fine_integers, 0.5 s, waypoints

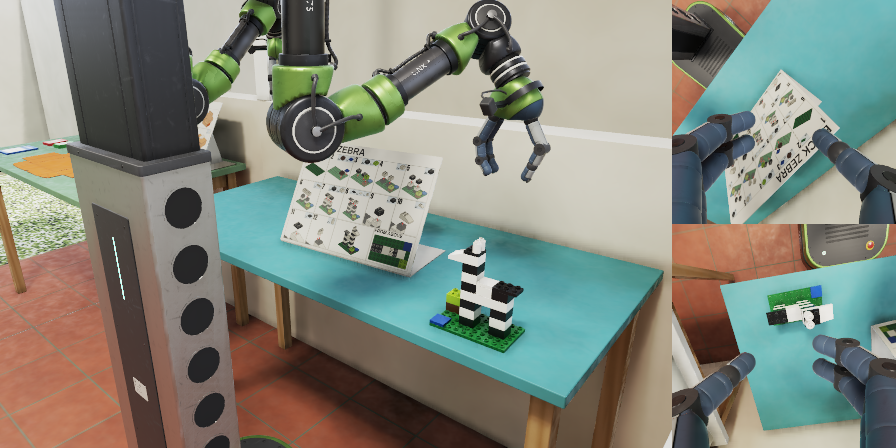R 339 -414 338, 0 2 -100, 6 100 2, 50, tips 0 -34 146, 12 33 147, -12 33 147. L 433 268 410, 0 0 -100, 79 61 0, 50, tips 0 34 145, 12 -33 146, -12 -33 146. Base. Camera -518 -814 581, 68 64 -35, 68 -73 -2
33920,-41389,33756,-895,-31360,-259,4981,0,-3408,14578,1152,3305,14685,-1151,3261,14671,43293,26843,41050,-13843,-28184,48,4981,0,3394,14545,1152,-3298,14627,-1151,-3296,14623,0,0,0

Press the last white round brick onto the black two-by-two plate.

33126,-43014,34052,-74,-31397,6,4995,0,-3480,14530,1152,3341,14690,-1152,3264,14664,43320,26849,41043,-13844,-28189,31,4967,0,3387,14550,1152,-3322,14627,-1152,-3320,14623,-15,-5,-1
